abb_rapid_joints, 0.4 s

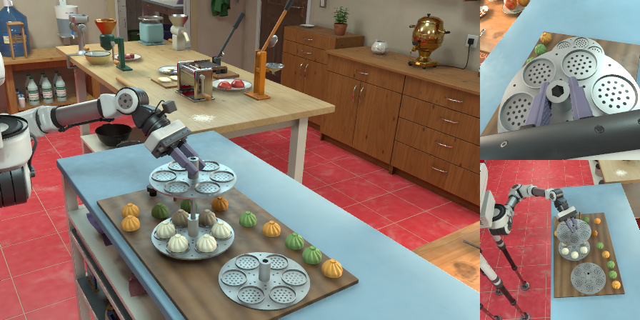R joints -82 83 74 130 69 55 20, 656 -49 226, 33 -74 -59, -91 -41 0, 24. Torso joints 659. Base. Camera 68 -922 706, 58 71 -40, 78 -62 4
MoveAbsJ [-81.5,82.5,74.5,130.2,68.6,55.0,20.2], vmax, fine, tool0;
g_MoveTo 24.1;
Set_torso [658.6];
Set_base [0.0,0.0,0.0];

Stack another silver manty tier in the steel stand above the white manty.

MoveAbsJ [-82.5,79.4,80.3,130.8,72.8,53.1,22.5], vmax, fine, tool0;
g_MoveTo 14.1;
Set_base [-0.1,0.2,0.0];
